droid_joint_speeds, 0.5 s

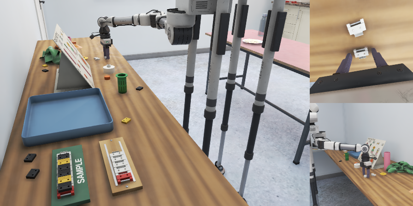R joints 91 93 -97 67 -85 85 -36, 580 -540 19, 0 0 -100, 20 -98 0, 59. Torso joints 580. Base. Camera 622 1181 501, -19 -87 -44, -98 21 0

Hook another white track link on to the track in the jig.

[0.00, 0.00, 0.00, 0.00, 0.00, 0.00, 0.00, 0.80, 0.000, 0.000, 0.000, 0.000]
